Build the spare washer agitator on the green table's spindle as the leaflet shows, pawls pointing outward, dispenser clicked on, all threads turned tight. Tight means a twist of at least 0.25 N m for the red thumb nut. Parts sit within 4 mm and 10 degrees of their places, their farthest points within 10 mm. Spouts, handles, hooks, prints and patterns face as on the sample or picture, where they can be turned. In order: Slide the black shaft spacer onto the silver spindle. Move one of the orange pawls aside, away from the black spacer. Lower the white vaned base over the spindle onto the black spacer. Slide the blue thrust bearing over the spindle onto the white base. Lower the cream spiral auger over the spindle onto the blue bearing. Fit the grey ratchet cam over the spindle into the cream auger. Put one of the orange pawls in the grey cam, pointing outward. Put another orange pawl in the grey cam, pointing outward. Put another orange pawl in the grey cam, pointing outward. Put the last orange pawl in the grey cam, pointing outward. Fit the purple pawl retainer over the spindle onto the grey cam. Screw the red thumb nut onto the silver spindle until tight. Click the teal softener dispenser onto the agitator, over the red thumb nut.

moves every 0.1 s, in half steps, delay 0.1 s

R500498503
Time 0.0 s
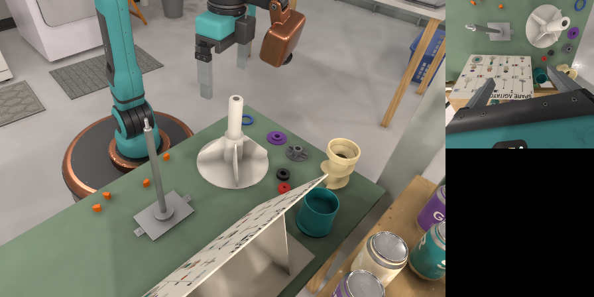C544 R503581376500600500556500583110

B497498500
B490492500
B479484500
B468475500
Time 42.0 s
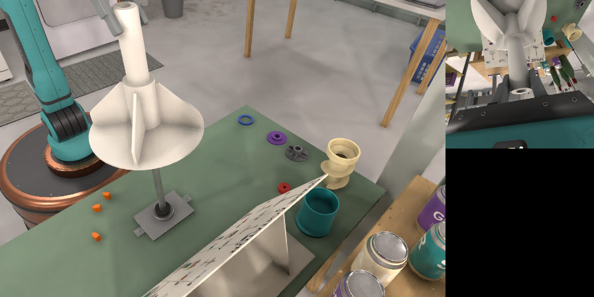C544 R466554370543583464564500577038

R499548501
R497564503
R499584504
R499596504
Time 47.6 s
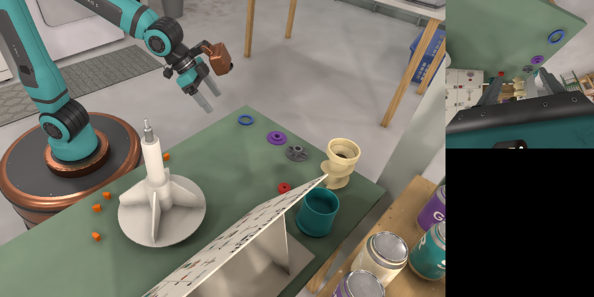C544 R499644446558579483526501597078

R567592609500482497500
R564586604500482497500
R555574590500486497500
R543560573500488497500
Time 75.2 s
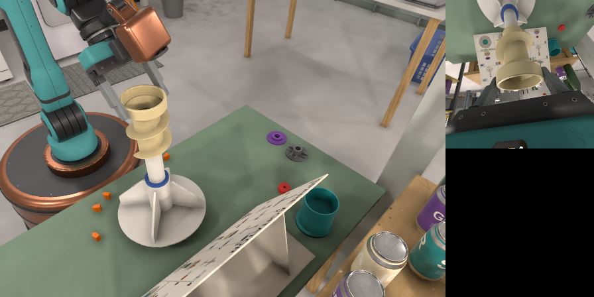C544 R466593370546580462563500577085

R500590503
R500582503
R500570503
R500552503
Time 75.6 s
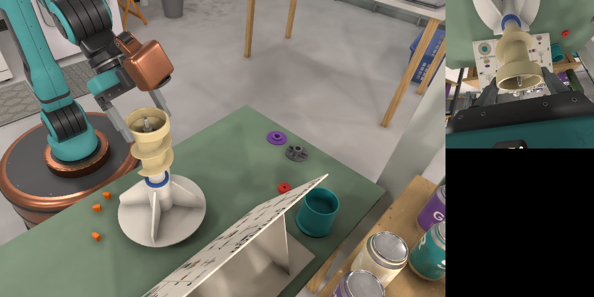C544 R466606370546580462563500577085

R500538503
R500526503
R501518501
hold
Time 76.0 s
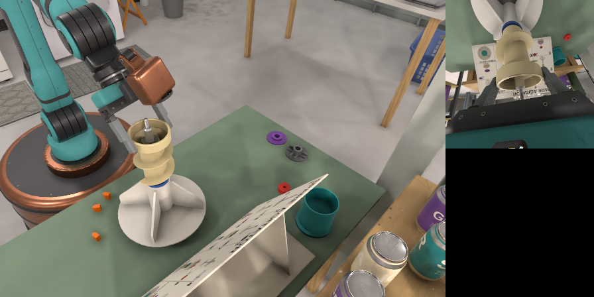C544 R466613370546580462563500577085

R501504501
hold
hold
R499496501500500500500
hold
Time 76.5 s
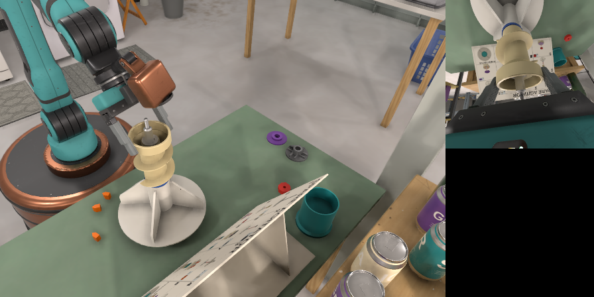C544 R466614370546580462563500577085

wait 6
R499498501500500500512
hold
hold
hold
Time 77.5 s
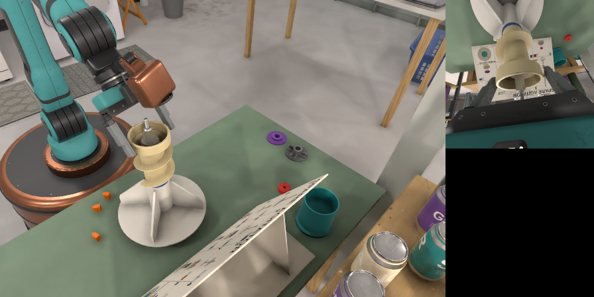C544 R466614370546580462563500577097

R496494504
R490480510
R480462520
R469440529
R461426543
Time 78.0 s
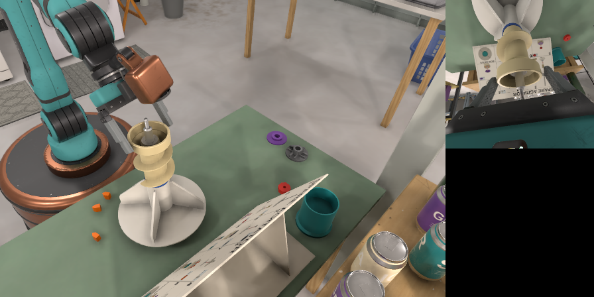C544 R465611371546580462563500577097

R461420566500498500500
R473428591500494500496
R499454616500490500500
R527486627500486500496
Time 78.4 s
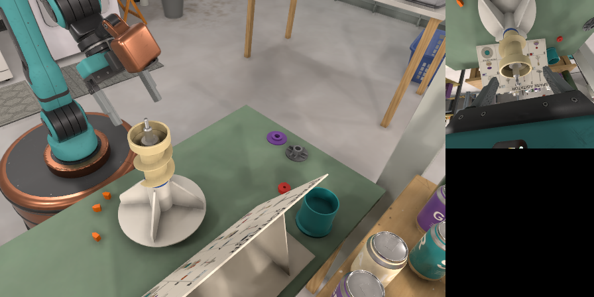C544 R460600381547580463562500578093

R561522621501486501500
R585546608501484501496
R604562591501484501500
R614572578501486499496
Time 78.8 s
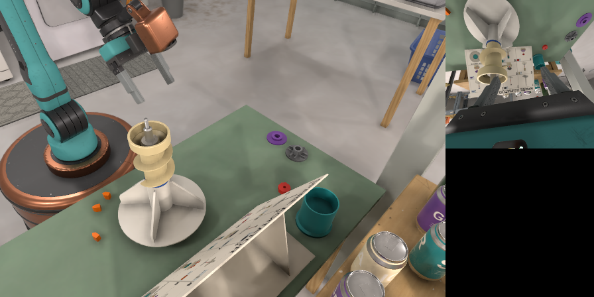C544 R468603399549581466557500583085

R620576566501488499500
R622578558501488499496
R622582552501490501500
R624584548501490501496
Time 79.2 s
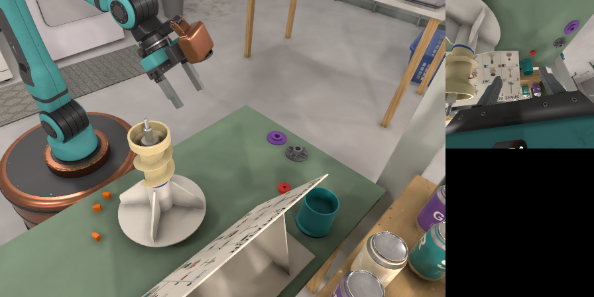C544 R486614409551581470551500586077

R624584545
R625584544501492499496
R624584542
R624584542501494499496
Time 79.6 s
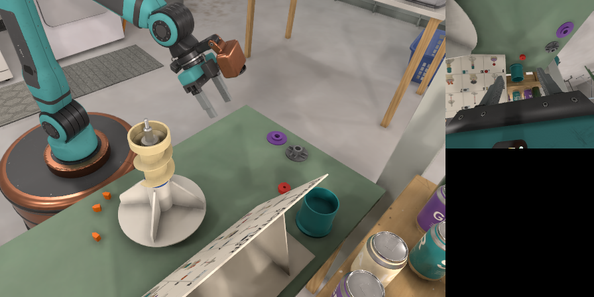C544 R505627416551581472547500588069

R625582541500494500500
R624582539500496500496
R622584541500496500500
R622584541500496500496
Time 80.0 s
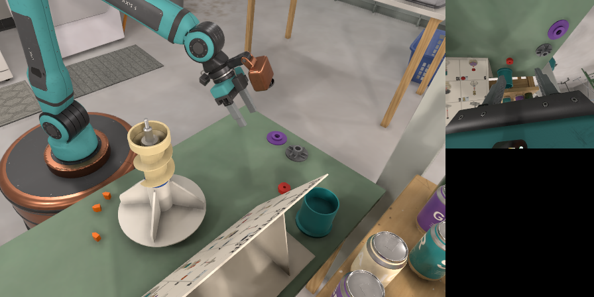C544 R524640422551582474545500589061

R622582541
R621582539501498499496
R612576537
R601568531
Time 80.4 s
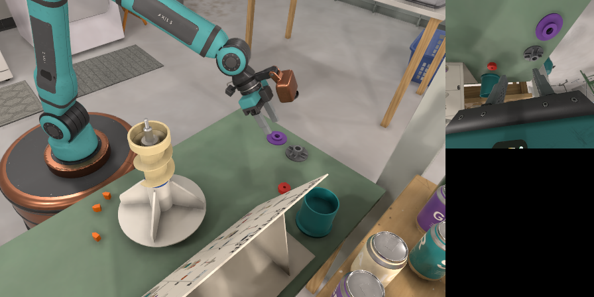C544 R543654429551582474544500590053

R581554526
R561540520500500500500
R540524514
R524514510500500500497
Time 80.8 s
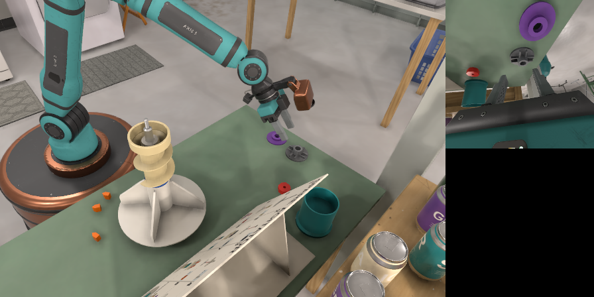C544 R556662433551582475544500590053

R513506504
hold
hold
hold
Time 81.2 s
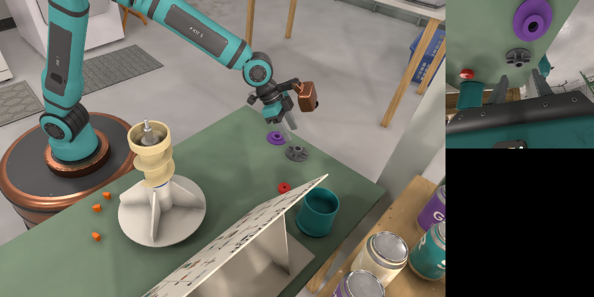C544 R559664434551582475544500590050

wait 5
R497496497
hold
hold
hold
R499498499
R504508496
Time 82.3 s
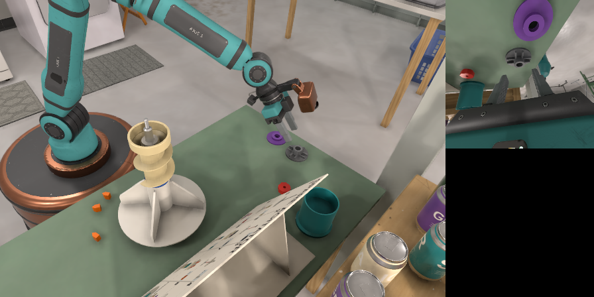C544 R558664433551582475544500590050

R513522490
R522538486
R528546483
R527546484
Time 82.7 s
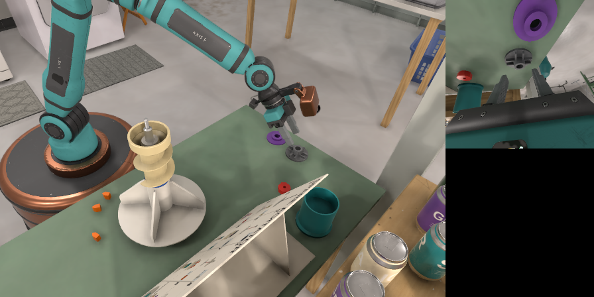C544 R561668432551582475544500590050

R524538487
R518528490
R515522493
R511518494
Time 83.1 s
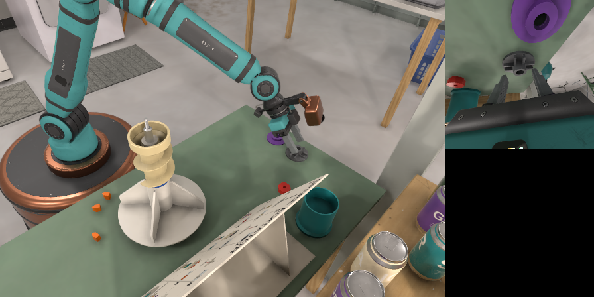C544 R565674430551582475544500590050

R508512494
hold
hold
hold
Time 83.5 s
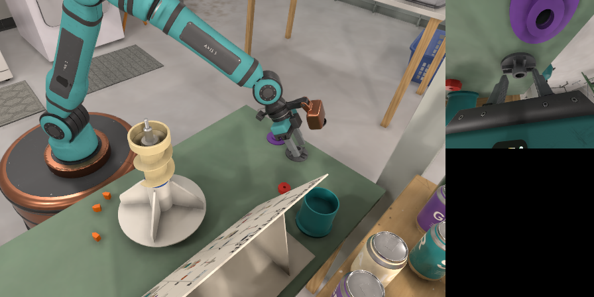C544 R566677429551582475544500590050

R499498501500500500497
hold
R499498501500500500497
hold
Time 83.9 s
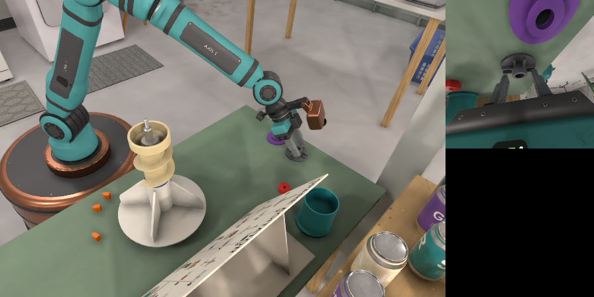C544 R566677429551582475544500590044

R499496499500498500497
hold
R499496499500500500497
hold
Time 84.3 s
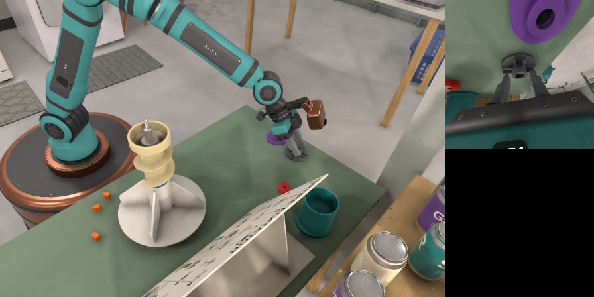C544 R566677429551582475543500590038

R497498500501500499497
hold
R497496500500500500497
R497496500
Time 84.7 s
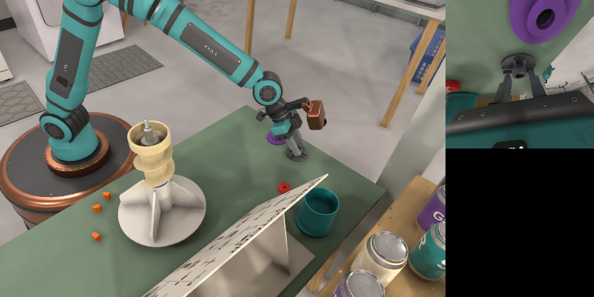C544 R566677429552582475544500590032

R497496500500500500497
hold
R497496500500500500497
hold
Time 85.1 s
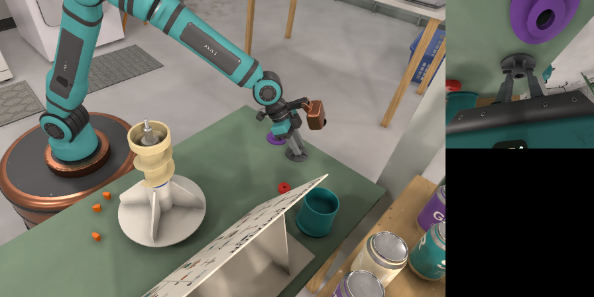C544 R566677429551582475544500590027

R500496500500500500497
hold
hold
hold
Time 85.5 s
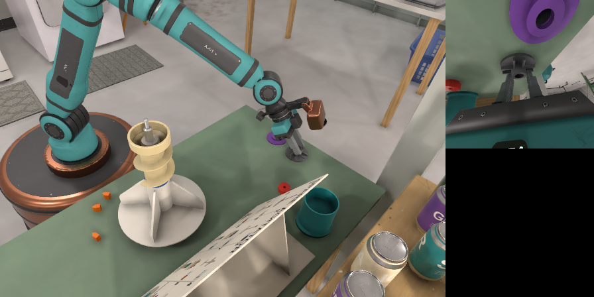C544 R566677429551582475544500590027

hold
R497476500
R493454499
R477420489
R460394478
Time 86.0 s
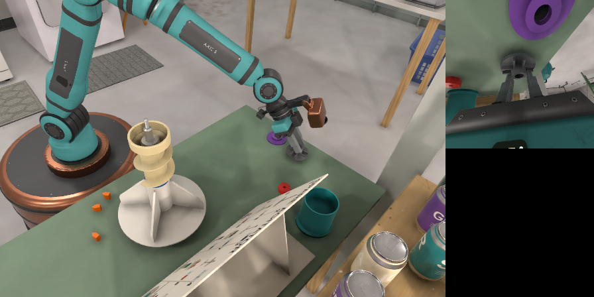C544 R566674429551582475544500590027

R437380464
R419378454
R406380448
R400384445
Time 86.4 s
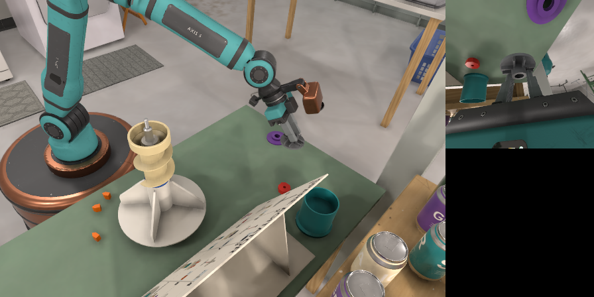C544 R557657424551582475544500590027

R397386442
R397388442
R397388442
R397388442
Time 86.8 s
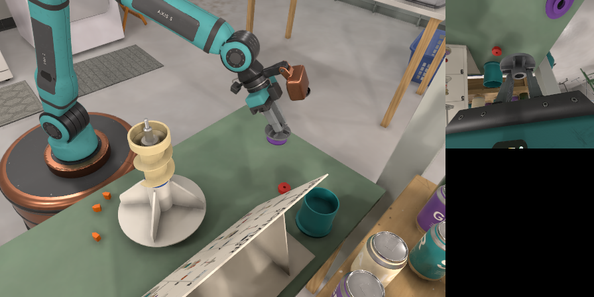C544 R542640415552582475543500590027

R397388442
R396388441
R396390443500502500500
R396390443
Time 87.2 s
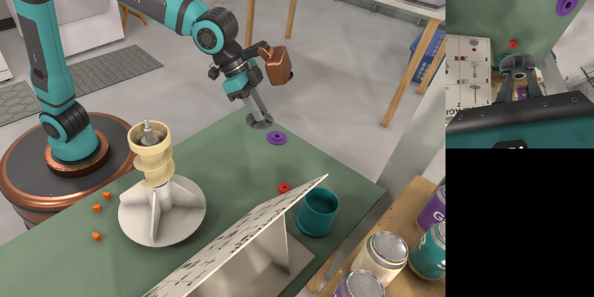C544 R527623406552582475544500590027

R395390442500504500500
R395390442
R393394441500504500500
R390398438500504500500
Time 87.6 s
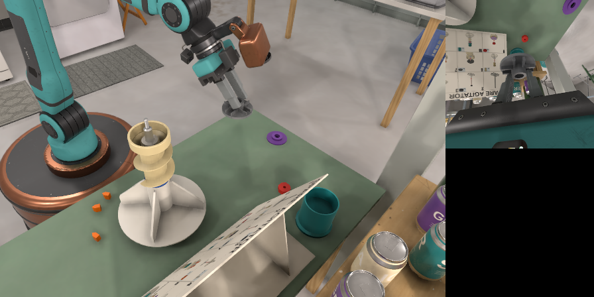C544 R511607397551582475545499589027

R385408435499506501500
R382416432497506500500
R373430430499508501500
R370446427500510500500
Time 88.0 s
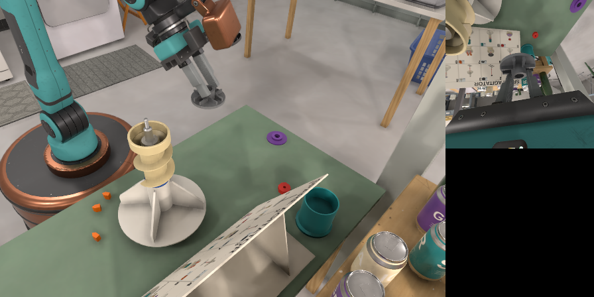C544 R494593387551582473547500588027

R372468428500510500500
R380488434500510500500
R400504445499508501500
R422514457499506501500
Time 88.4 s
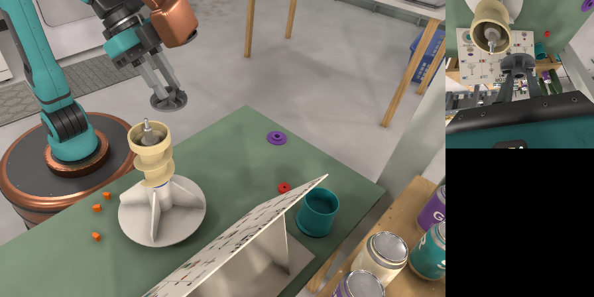C544 R475588376550582471551499586027

R447516471499506501500
R464512482
R480506492
hold
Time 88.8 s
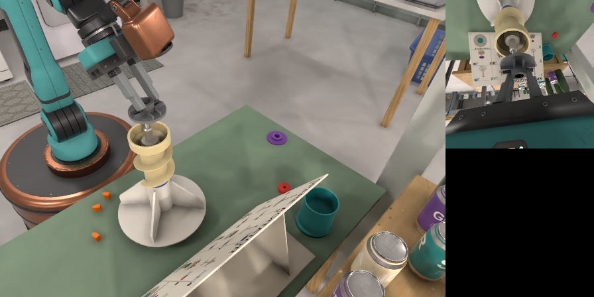C544 R467590371548582469554500584027

hold
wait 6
R499498504
hold
hold
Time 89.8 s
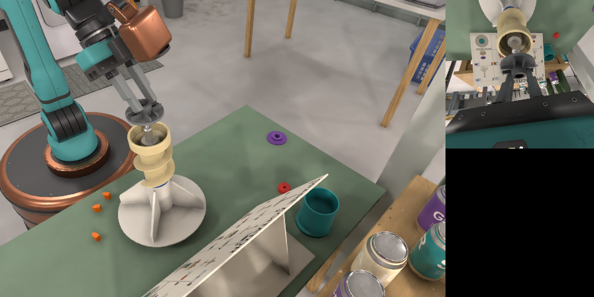C544 R466591370548582469554500584027

R499500504
R497504503
R497508503
R497512503
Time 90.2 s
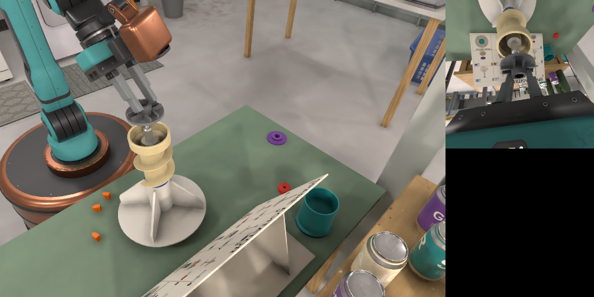C544 R466591371548582469554500584027

R499512501
R500512503
R500512503
R499514504
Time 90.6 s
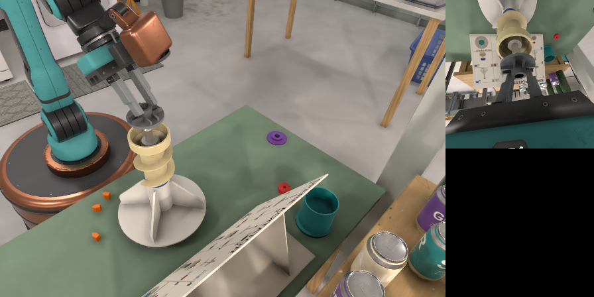C544 R466593371548582469554500584027

R497514503
R497512503
R499512501
R499512501
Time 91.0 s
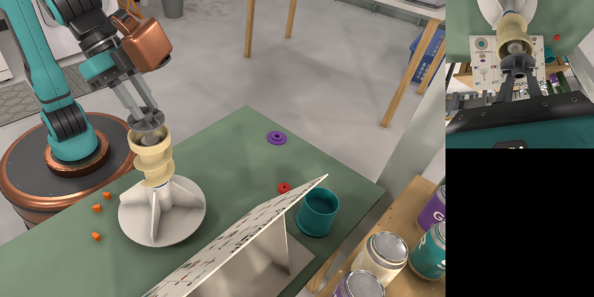C544 R466596371548582469554500584027

R499512501
R499514501
R499514501
R499514501
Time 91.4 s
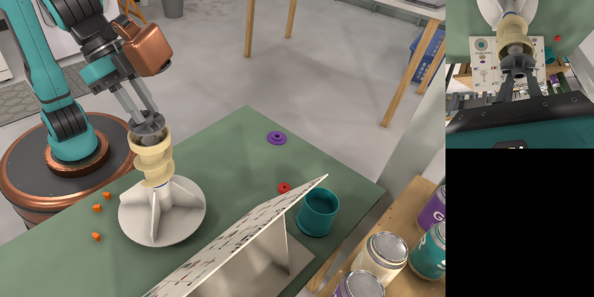C544 R466598371548582469554500584027

R499512501
R499512501
R499512501
R500512503
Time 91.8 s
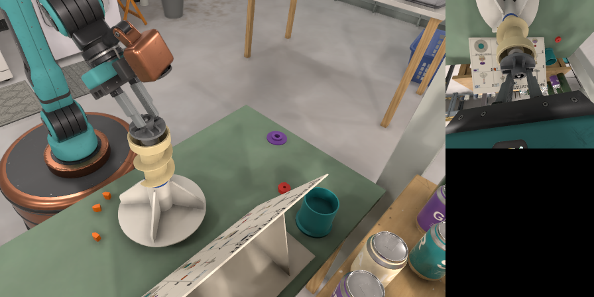C544 R466601371548582469554500584027

R499512504
R499512504
R497514503
R499514504
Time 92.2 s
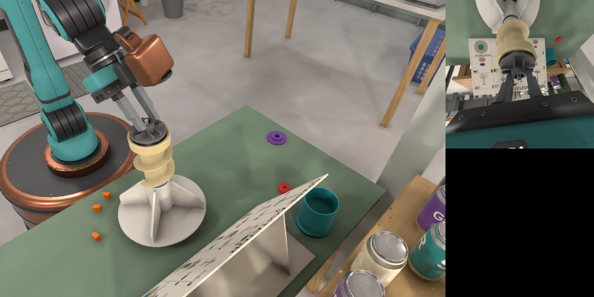C544 R466603370548582469554500584027

R499512504
R499512504
R499512504
R499512504
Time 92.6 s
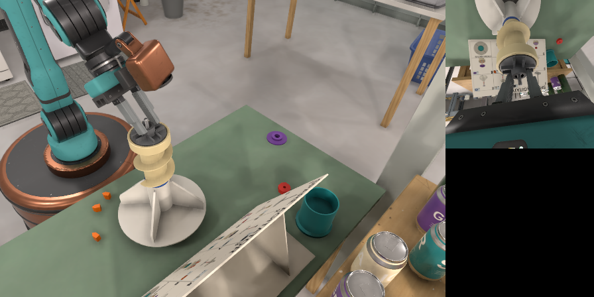C544 R466605370548582469554500584027

R499512504
R499512504
hold
R499504504
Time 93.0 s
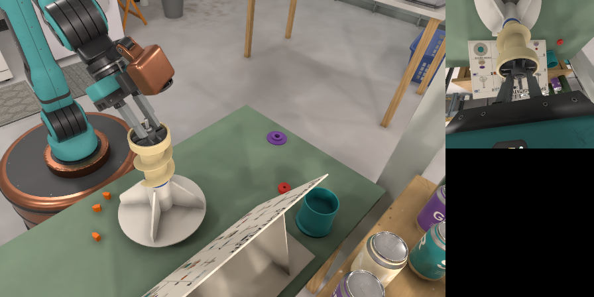C544 R466607370548582469554500584027

hold
hold
R500496503500500500500
hold
hold
hold
R499498501
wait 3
R500496503500500500510
hold
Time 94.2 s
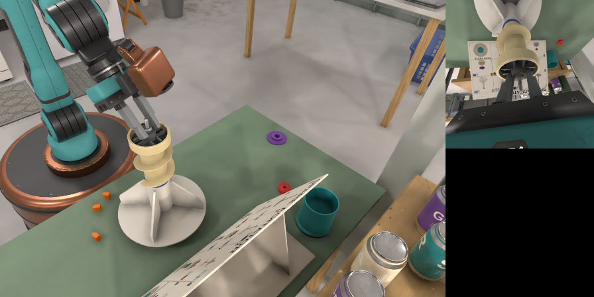C544 R466608370548582469554500584027

hold
R499498501
hold
R492488506
R482472513
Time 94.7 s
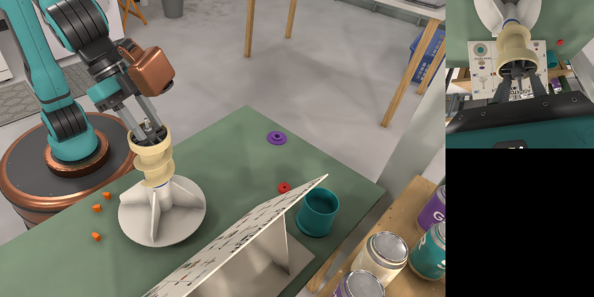C544 R466608370548582469554500584037

R466450523
R452430532500498500500
R434440536501496501500
R413468538501492501497
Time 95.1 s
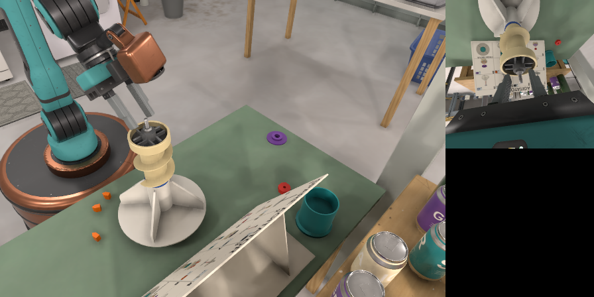C544 R461601373548582469554500584037

R403520537501488501500
R404568532501482501497
R414604528501480504500
R421624524501480504497
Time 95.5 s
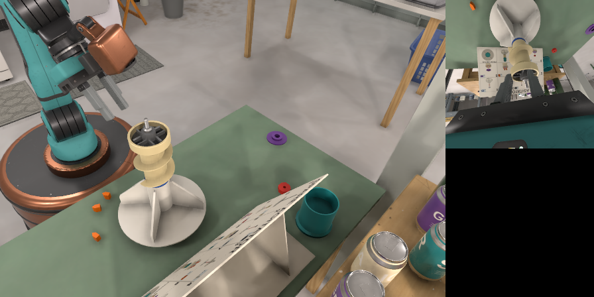C544 R448604379550582473548500588031

R427632524501480504500
R427634524501480504500
R430634524501480504500
R431636522501480504500
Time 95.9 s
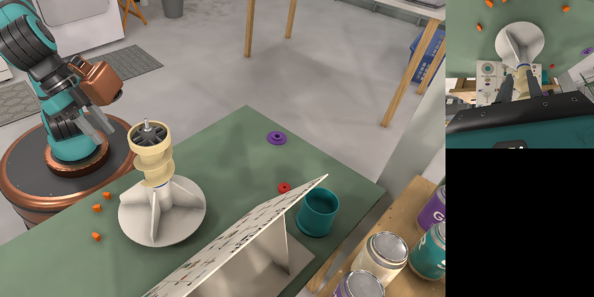C544 R436624382551584479538500592028

R432636521501480501500
R432636521501482501500
R435630521500482503500
R439620519501484504500
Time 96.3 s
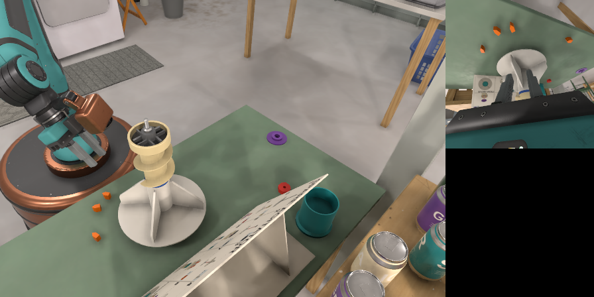C544 R426645384552584485528500596028

R449600518501486504500
R459578513500490503500
R472554509
R480536506500496503500
